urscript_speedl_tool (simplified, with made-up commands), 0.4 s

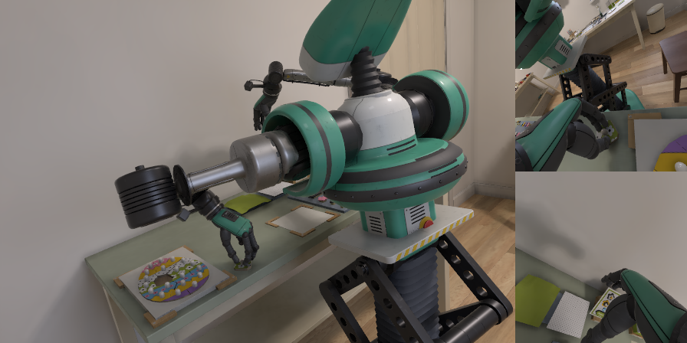R -11 231 1334, 0 100 0, -51 0 86, 96, tips 15 -12 123, 21 106 124, 4 106 125, -13 107 122, -28 104 102. L -125 481 846, 0 100 -1, -94 0 33, 14, tips 15 -32 124, 24 -62 126, 7 -61 125, -10 -40 66, -21 -39 59. Base. Camera 1354, -5 28 96, 99 17 0

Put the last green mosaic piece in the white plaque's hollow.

right: speedl(in_tool([0.000, 0.000, 0.000, 0.00, 0.00, 0.00]), a=5)
right: rq_move(0)
right: set_thumb([0.000, 0.000, 0.000])
right: set_index([0.000, 0.000, 0.000])
right: set_middle([0.000, 0.000, 0.000])
right: set_ring([0.000, 0.000, 0.000])
right: set_little([0.000, 0.000, 0.000])
left: speedl(in_tool([0.000, 0.000, 0.000, 0.00, 0.00, 0.00]), a=5)
left: rq_move(244)
left: set_thumb([0.001, -0.006, -0.001])
left: set_index([0.000, 0.004, -0.002])
left: set_middle([0.000, 0.005, 0.000])
left: set_ring([0.000, -0.003, -0.005])
left: set_little([-0.001, 0.000, -0.005])
set_base([0.000, 0.000, 0.000])
